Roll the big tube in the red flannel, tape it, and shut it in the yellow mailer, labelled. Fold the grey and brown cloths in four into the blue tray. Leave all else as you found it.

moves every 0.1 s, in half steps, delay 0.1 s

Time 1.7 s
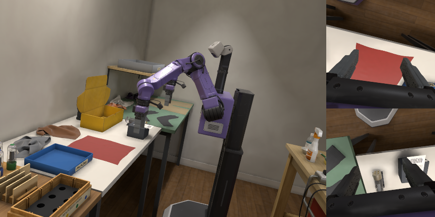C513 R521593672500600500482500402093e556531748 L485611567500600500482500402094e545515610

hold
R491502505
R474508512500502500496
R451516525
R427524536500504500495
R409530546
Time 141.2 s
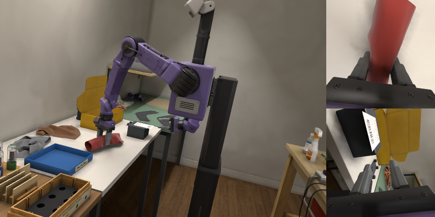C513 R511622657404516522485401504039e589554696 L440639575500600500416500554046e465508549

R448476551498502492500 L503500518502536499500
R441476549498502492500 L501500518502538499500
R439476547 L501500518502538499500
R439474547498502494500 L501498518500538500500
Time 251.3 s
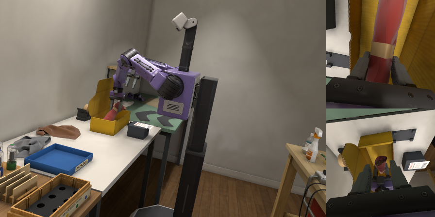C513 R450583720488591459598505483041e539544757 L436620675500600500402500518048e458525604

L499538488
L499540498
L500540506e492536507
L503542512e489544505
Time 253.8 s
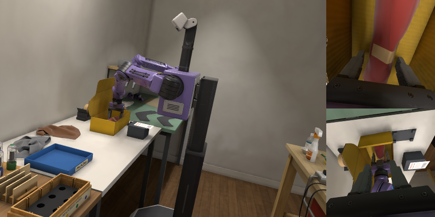C513 R450583720488591459598505483041e539544757 L437638679499600500402499518070e454543607

L499384484e492424461
L501380477501500498496
L496388459503500497500
L495400441508500498496
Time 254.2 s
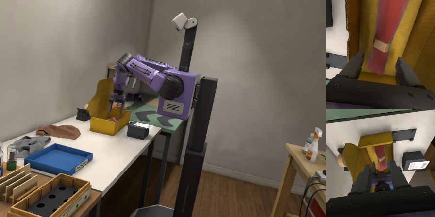C513 R450583720488591459598505483041e539544757 L437621676499600501402499518069e453532602

L493414421512500497496
L491422407513500496496
L489426401515500495496e485444365
L488426397517500495496e491454359
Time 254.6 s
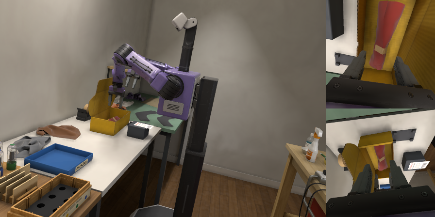C513 R450583720488591459598505483041e539544757 L435606663501600508402499518061e451518583

L488428397517500495496e497466355
L488432395518500497496e506474352
L483442394520500498496
L480450391523502500496
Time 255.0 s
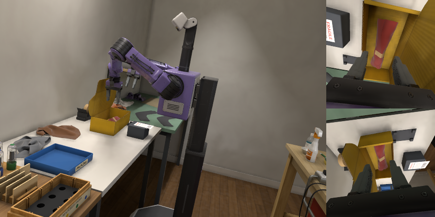C513 R450583720488591459598505483041e539544757 L433596647502598518402499517053e451513561

L477458388525502499496
L474460385527502498496
L474464385527500498496e545546343
L475464388527500498496
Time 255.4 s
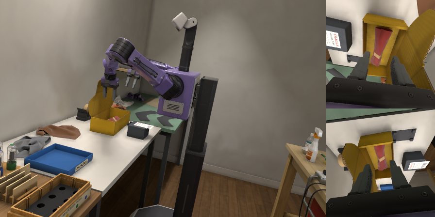C513 R450583720488591459598505483041e539544757 L430590633502595530402497518045e454514543

L479470402523500500496
L483474422519500501497
L489484449
hold
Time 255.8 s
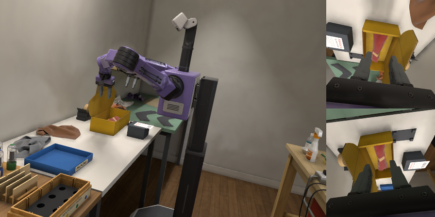C513 R450583719488591459598505483041e539545757 L427585618502591541402494517040e462522522

hold
hold
hold
hold
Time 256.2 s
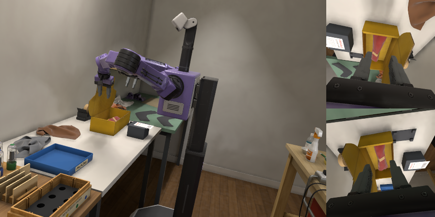C513 R450583720488591459598505483041e539544757 L426584616502590543402494517040e464524519

R490500503 L491502497504500499500
R477502507500500500497 L479506494510502497500
R458506512 L462510490517502495500
R442508515499500498500 L449514488524502495497
R432510518e439494491 L439516485529500493500
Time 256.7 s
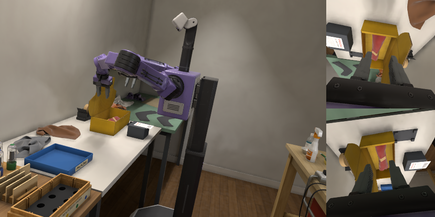C513 R447583721488591459598505483038e534543757 L423585615504588547402495518040e464527517

R428510519e434496488 L437516483530500495500
R428512519e433500486 L436516481532500495500
R428512519500500500497 L439516483530500495500
R432514518 L442518488528500496500
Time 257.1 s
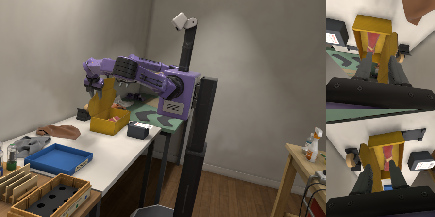C513 R437585723489591459599504483038e526543756 L415587613507581559402495518037e463532516

R437520512 L451522496524500495496
R454534499 L469532513518500497500
R471550486501502502496 L486540531510500499497
R485560477 L500548544
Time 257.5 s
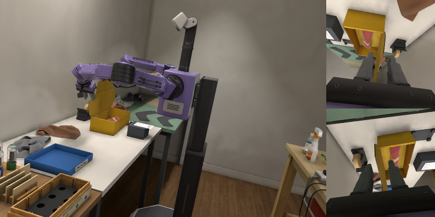C513 R427588725490591459599503483035e517543753 L407590612509572569402496517033e461537516

R490562474501500502496 L505546546500500500496
R494550479 L507538538500500500500
R495534485500500500496 L503526524500500500496
R497518490
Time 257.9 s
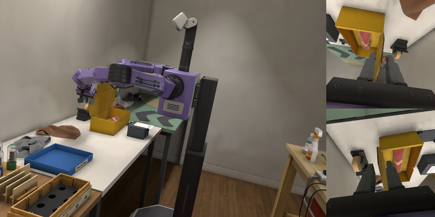C513 R425597722489591459598504483027e515545752 L407597619509571570402496517026e457539520

R499506496500500500496 L501504504500500500496
hold
R500500500500500500496 L502500501500500500496
hold
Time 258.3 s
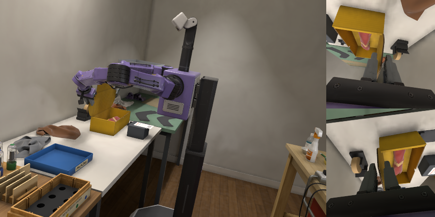C513 R425599721489591459598504483019e514545752 L407599620509571570402496517018e457539521

R500500500500500500496 L500500500500500500496
hold
R502500499500500500497 L500498500500500500497
hold
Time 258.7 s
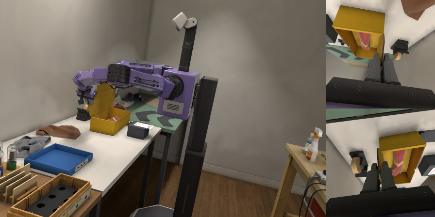C513 R425599721489591459598504483011e514545752 L407599620509571570402496517010e457539521

R500500500500500500497 L500500500
R502500499500502500500 L502500499500498500500
R502500499500506500500 L504500499500494500500
R506500498500512500500 L506500500500488500500
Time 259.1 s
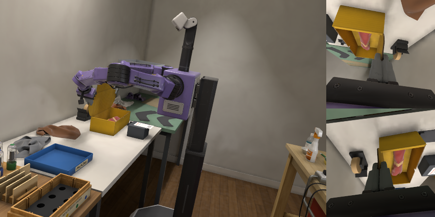C513 R425599721489591459598504483005e514545752 L407599620509571570402496517004e457539521

R508500498500518500500 L510500499500482500500e515502481
R512500497498524501509 L512500499502476499500e518502478
R513500496498528501500 L515500500502472501500
R515500495498530501500 L516500499502470501500
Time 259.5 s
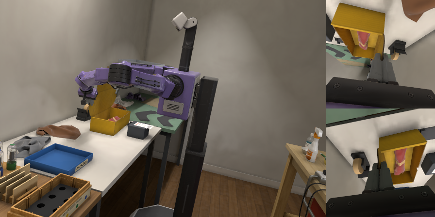C513 R426599721485590460596504473006e518545753 L408599620502570571400496508004e459539518

R515500494498532501500 L517500501502468499500
R515500494498532501500 L518500503502468499500
R514500492498532501500 L518500503502468499500
R514500492498532501500 L518500503502468499500
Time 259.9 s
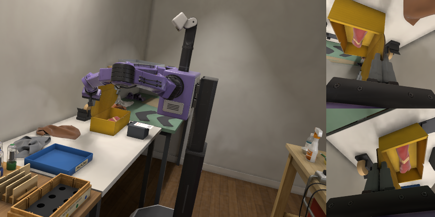C513 R428599720479590462591504460006e522545755 L410599620492570571400496493005e462537515

R514500490498532501500 L518500503502468499500
R514500490498534501500e527506507 L516500506502468499500
R513500488498532501500e525506505 L517500508502468499500
R511498488498532501500e525504505 L517500508502468499500
